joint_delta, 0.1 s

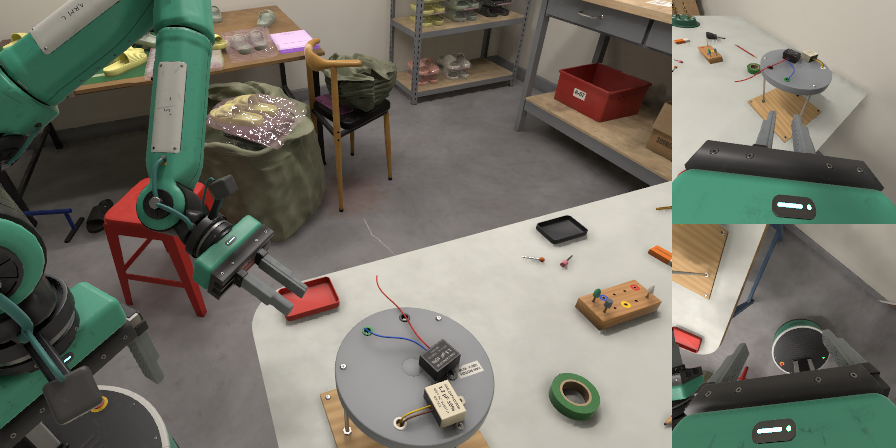R joints 98 8 -84 83 97 -98 76, 574 70 239, 0 0 -100, 0 -100 0, 110. L joints -44 132 17 133 3 -57 129, 596 321 168, 91 3 -41, 3 -100 1, 24. Torso joints 571. Camera 870 20 607, -43 66 -62, 86 51 -5

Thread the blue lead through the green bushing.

done
